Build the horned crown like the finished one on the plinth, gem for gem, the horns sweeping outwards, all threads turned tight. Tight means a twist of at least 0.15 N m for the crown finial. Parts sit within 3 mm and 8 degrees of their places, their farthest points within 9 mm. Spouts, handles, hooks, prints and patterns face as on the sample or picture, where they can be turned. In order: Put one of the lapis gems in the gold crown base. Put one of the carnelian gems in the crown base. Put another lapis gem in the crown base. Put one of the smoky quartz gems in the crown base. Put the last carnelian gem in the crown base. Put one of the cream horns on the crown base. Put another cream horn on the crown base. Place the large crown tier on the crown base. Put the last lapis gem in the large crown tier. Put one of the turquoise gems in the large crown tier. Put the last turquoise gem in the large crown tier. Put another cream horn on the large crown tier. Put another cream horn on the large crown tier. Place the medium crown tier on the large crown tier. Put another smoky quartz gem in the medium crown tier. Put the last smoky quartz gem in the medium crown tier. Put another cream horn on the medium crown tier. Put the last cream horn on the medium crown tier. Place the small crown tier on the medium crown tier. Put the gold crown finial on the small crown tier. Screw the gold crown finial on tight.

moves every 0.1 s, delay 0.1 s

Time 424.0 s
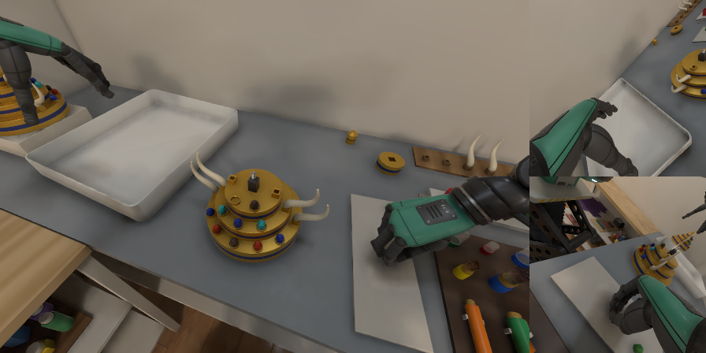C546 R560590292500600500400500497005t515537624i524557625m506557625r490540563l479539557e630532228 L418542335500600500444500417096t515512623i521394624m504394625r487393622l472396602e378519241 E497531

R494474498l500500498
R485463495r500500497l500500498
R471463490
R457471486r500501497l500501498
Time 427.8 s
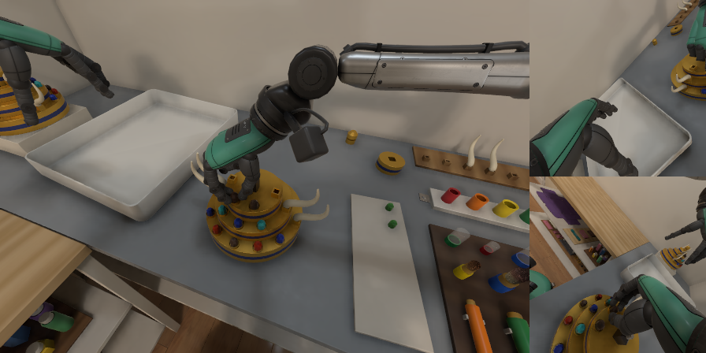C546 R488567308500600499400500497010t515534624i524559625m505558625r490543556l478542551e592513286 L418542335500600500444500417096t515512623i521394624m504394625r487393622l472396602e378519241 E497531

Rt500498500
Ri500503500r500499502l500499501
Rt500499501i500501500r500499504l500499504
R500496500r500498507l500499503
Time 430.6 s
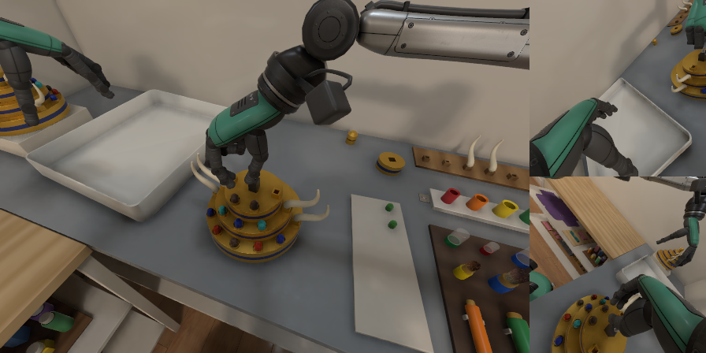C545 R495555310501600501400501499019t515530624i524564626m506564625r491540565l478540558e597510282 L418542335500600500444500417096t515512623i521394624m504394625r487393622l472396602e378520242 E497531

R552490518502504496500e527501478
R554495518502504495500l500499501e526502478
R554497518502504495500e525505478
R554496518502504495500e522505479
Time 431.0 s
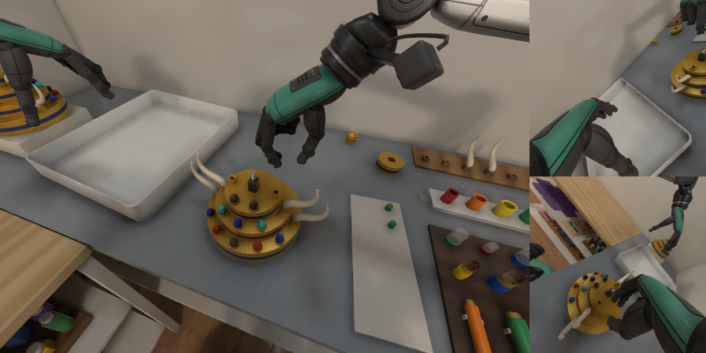C545 R516553318506600503400506505024t515528624i524567625m506566625r491540566l478539560e607511273 L418542336500600500444500417096t515512623i521394624m504394625r487393622l472396602e378520241 E497531

R554496518502505495500e519505480
R554497518502505495500l501500500e517506481
R554499518502504495500e516506481
R554501518502504495500
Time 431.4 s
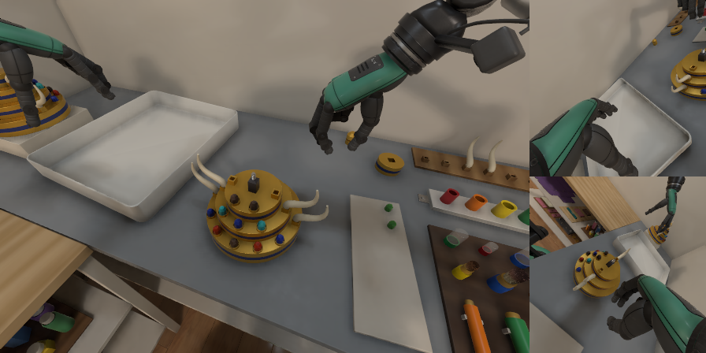C545 R538552325513599506401512511024t515528624i524567625m506566625r491540566l479539560e615514265 L418542335500600500444500417096t515512623i521394624m504394625r487393622l472396602e378520241 E497531

R554501519502504495500
R554504518502504495500
R554505518502504495500
R554507518502505495500e507505491
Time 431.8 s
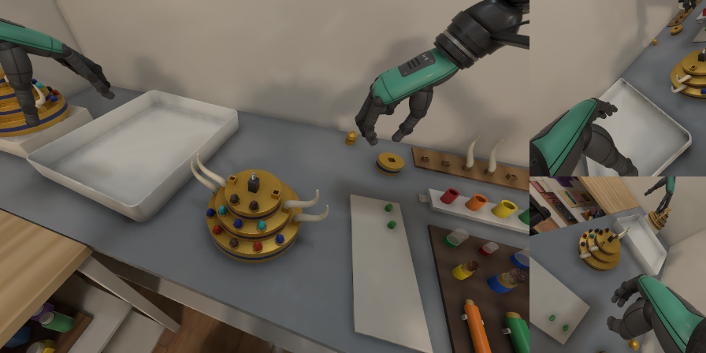C545 R560553334519598508403517517024t515528624i524567625m506566625r491540566l479539560e619517260 L418542336500600500444500417096t515512623i521394624m504394625r487393622l472396602e378520242 E497531

R553508518502505495500e506503492
R553510517502504495500e505503494
R552512517501504495500e502503497
R552514517501504495500e501503499
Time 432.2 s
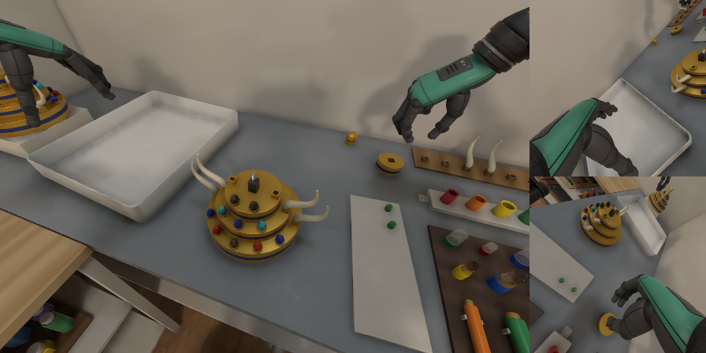C545 R582557341525596509406523524024t515528624i524567625m506566625r491540566l479539560e621519257 L418543336500600500444500417096t515512623i521394624m504394625r487393622l472396602e378520242 E497531

R552514517502504495500
R552516517502504496500
R551517517502504496500
R550518517501504495500
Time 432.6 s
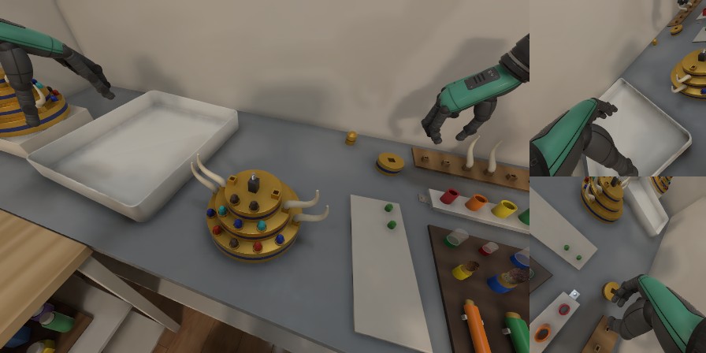C545 R604564349531595509408527530024t515528624i524567625m506566625r491540566l479539560e620521259 L418542336500600500444500417096t515512623i521394624m504394625r487393622l472396602e378520242 E497531

R551519517501504495500
R550520517502504495500e492501515
R549521516502504495500
R546522515502504495500
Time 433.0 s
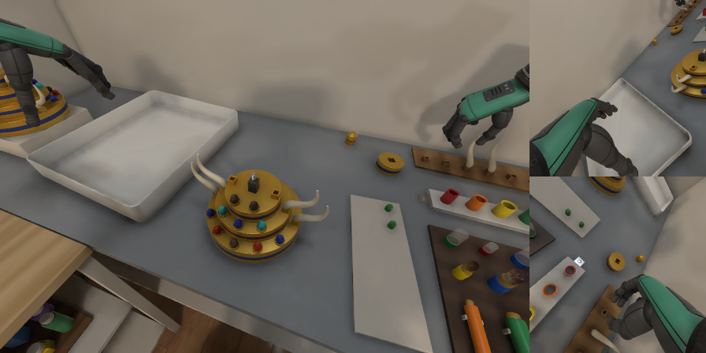C545 R624572356537592509412532535024t515528624i524567625m506566625r491540566l479539560e617522264 L418542336500600500444500417096t515512623i521394624m504394625r487393622l472396602e378520241 E497531

R540525514501503496500
R526524510501502497500
R513520506
R504511502
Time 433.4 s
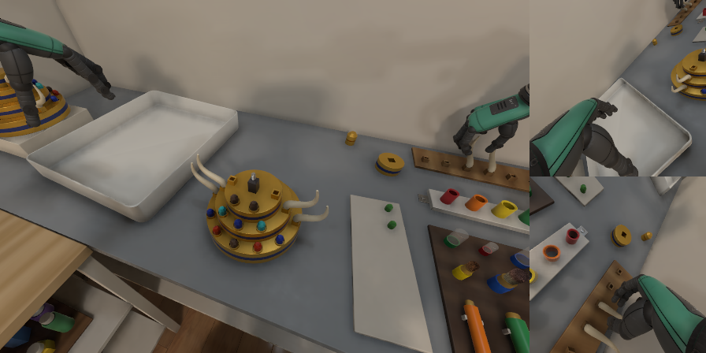C545 R636581360541591508415535539024t515528624i524567625m506566625r491540566l479539560e612526271 L418543336500600500444500417096t515512623i521394624m504394625r487393622l472396602e378520241 E497531

R501504500
hold
hold
hold
hold
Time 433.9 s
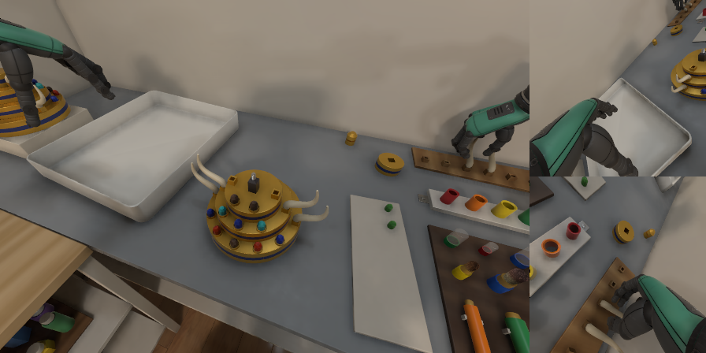C545 R637583360541591508415535539024t515528624i524567625m506566625r491540566l479539560e612526272 L418543336500600500444500417096t515512623i521394624m504394625r487393622l472396602e378520241 E497531

hold
R499505501
R499510502t500503500i500497500m500497500
R499513501t500505500i500495500m500495500
R500511500i500495500
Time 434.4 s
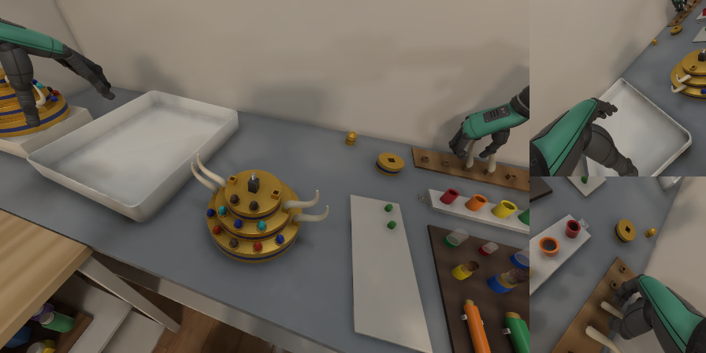C545 R636585361541591508415535539021t515529624i524565625m506565625r491540566l479539560e611527272 L418543336500600500444500417096t515512623i521394624m504394625r487393622l472396602e378520242 E497531

R501507500t500504500i500495500m500495500
Rt500504500i500495500m500495500
R500500500t500504500i500495500m500495500
Rt500504500i500495500m500495500
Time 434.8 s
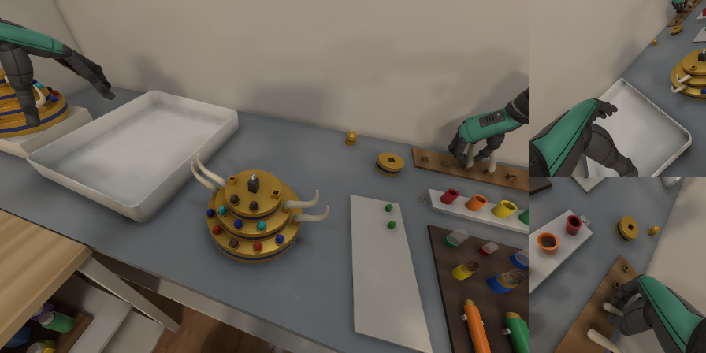C545 R636588361541591508415535539010t515534625i524559626m506558625r491540566l479539560e611529273 L418543336500600500444500417096t515512623i521394624m504394625r487393622l472396602e378520241 E497531

Rt499500500i500499500m500495500
Rt500504499i499497499m500499499
Rt501513496i499494498m499496498r499500499l500500498
Rt502520493i498491497m499494496r500500497
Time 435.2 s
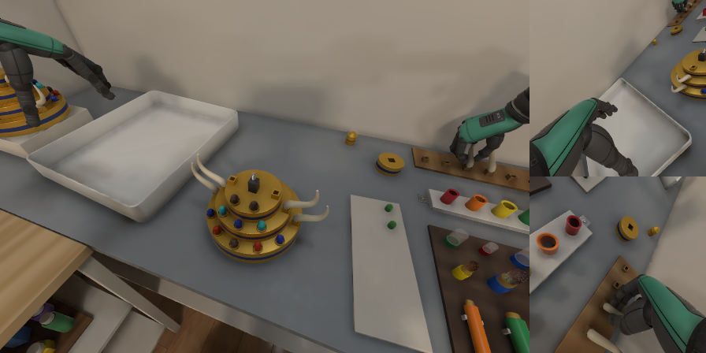C545 R636588361541591508415535539008t515534625i524558626m506556625r490540565l479539559e611529273 L418543336500600500444500417096t515512623i521394624m504394625r487393622l472396602e378520241 E497531

Rt502522492i498489496m499491496l501500497
R500495499m500490495r500500497
R500486500i498488495r500500497l501500497
R495474498500502499500
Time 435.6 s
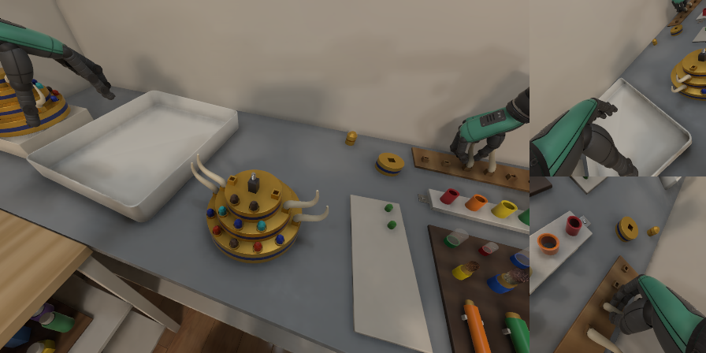C545 R636587360541591508415535539006t515536624i524557626m507556625r490540562l480539556e611529273 L418543336500600500444500417096t515512623i521394624m504394625r487393622l472396602e378520241 E497531

R486464495500505499500r500500497l500500498e511480484
R473464490500510500500i498490496r500500497l500500498e517481475
R459474485501515500500
R449485482500519499500r499501498l500501498
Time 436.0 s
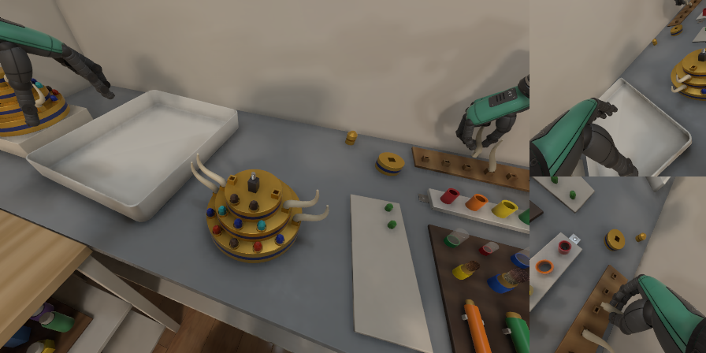C545 R627573357543590503421536549006t515536624i524557625m507556625r491540558l479539553e618521264 L418542335500600500444500417096t515512623i521394624m504394625r487393622l472396602e378520242 E497531

R445489481500520500500
R443490481500520500500
R444490480501520500500e505494491
R444490480501520500500m498490495r500501499l500501499
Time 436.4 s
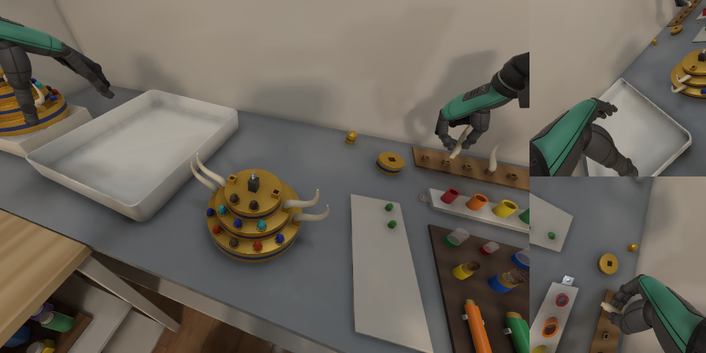C545 R607569349544590493435536567006t515536624i524557625m507556625r490540557l479540552e621521257 L418542335500600500444500417096t515512623i521394624m504394625r487393622l472396602e378519241 E497531

R445490480500520500500
R444491480500520500500
R445490481500521500500r500502499l500501499
R445490481500521500500e487485516
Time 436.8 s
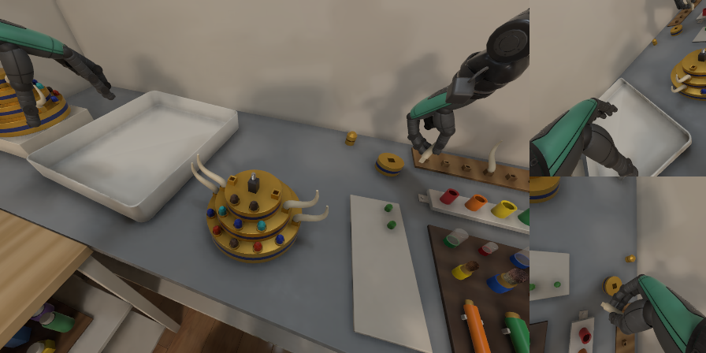C545 R585566340541590482456536582006t515536624i524557625m506556625r490541556l478541551e621518258 L418543336500600500444500417096t515512623i521394624m504394625r487393622l472396602e378520242 E497531

R445490481500520500500e484481519
R445490481500520500500
R445490481500520500500
R446491481500521499500
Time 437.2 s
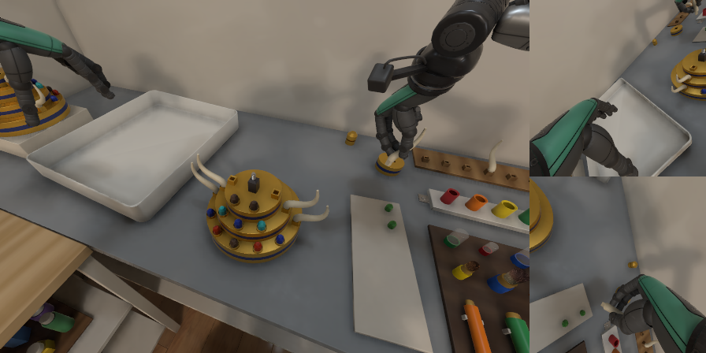C545 R560561331534589471485536592006t515536624i524557625m506556625r490543556l478542551e612510267 L418542336500600500444500417096t515512623i521394624m504394625r487393622l472396602e378520242 E497531

R446490481500521499500e469481526
R445489481500520500500e466481525
R445489480500520500500e462481524
R445490480500520500500e458482523
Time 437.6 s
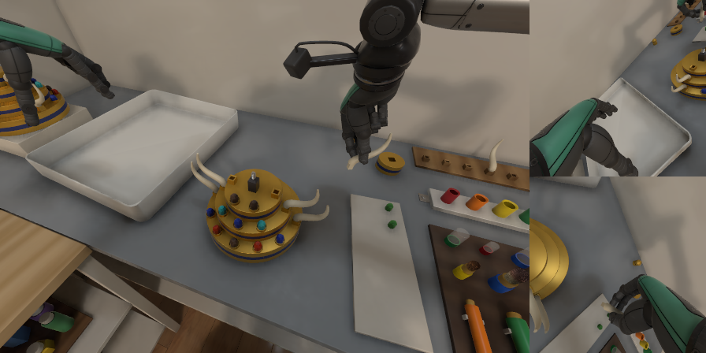C545 R538557322525589462511536593006t515536624i524557625m506556625r490543556l478542551e599503277 L418542335500600500444500417096t515512623i521394624m504394625r487393622l472396602e378519241 E497531

R446492480500520500500e455484521
R447495481499520500500e455488519
R449500482499519500500e454492517
R459505485500516500500
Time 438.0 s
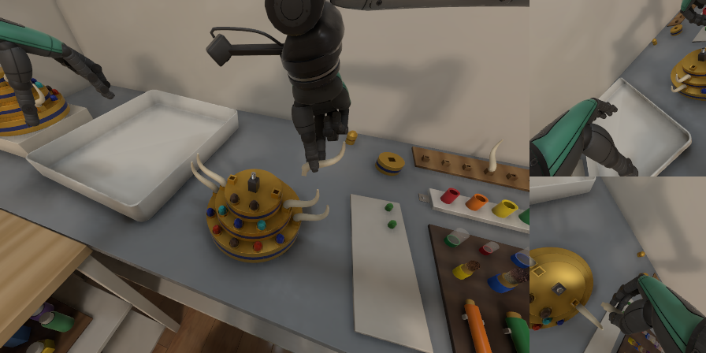C545 R519555315516589456534537587006t515536624i524557625m506556625r490543556l478542551e585498283 L418542335500600500444500417096t515512623i521394624m504394625r487393622l472396602e378520242 E497531

R475512490500510500500
R489512496
R497508499500501500500
hold
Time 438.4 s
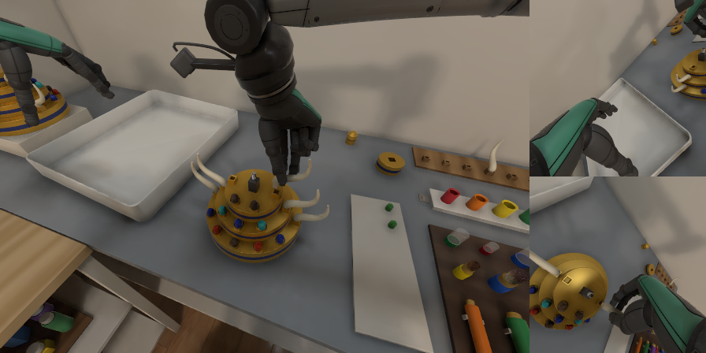C545 R509559311511588455544536582006t515536624i524557625m506556625r490543556l478542551e574498287 L418542335500600500444500417096t515512623i521394624m504394625r487393622l472396602e378519241 E497531

hold
hold
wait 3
R501503500499501499500
R502506500498503498500
